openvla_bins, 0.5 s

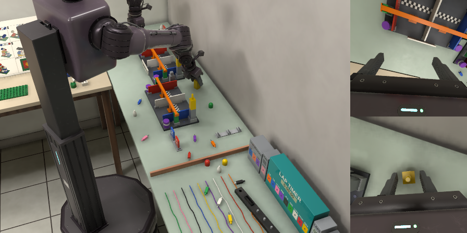R 115 -185 1992, 32 52 79, 67 46 -58, 49. L -206 -444 2080, 3 77 64, 51 54 -67, 110. Base. Camera 1963, -3 -77 -64

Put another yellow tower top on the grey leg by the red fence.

128 128 128 128 128 128 30 128 128 128 128 128 128 255 128 128 128
